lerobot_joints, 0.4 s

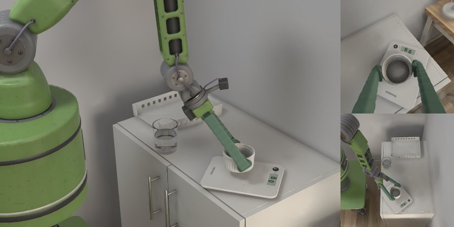R joints 25 47 129 -2 -28 1, 590 -237 88, 49 -21 -85, -41 -91 -1, 90. Torso joints 97. Camera -334 -1282 937, 49 74 -46, 82 -57 -3
{"j1.pos": 24.9, "j2.pos": 46.9, "j3.pos": 128.6, "j4.pos": -1.5, "j5.pos": -27.8, "j6.pos": 1.0, "grip.pos": 65, "t1.pos": 97.4}

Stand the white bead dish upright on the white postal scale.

{"j1.pos": 24.7, "j2.pos": 48.7, "j3.pos": 128.1, "j4.pos": -0.2, "j5.pos": -29.2, "j6.pos": 0.2, "grip.pos": 53, "t1.pos": 97.4}
